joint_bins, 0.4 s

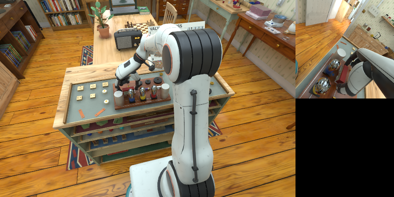R joints 1 24 97 19 79 -132, 590 124 73, -1 0 -100, 1 100 0, 50, tips 21 18 177, 22 114 178, 9 63 91, -15 60 81, -32 59 73. Torso joints 461. Base. Camera 16 139 673, 62 -14 -77, -23 -97 0

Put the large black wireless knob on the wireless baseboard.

128 126 127 126 130 129 93 128 130 128 128 126 128 128 127 136 128 126 133 128 127 132 128 128 128 128
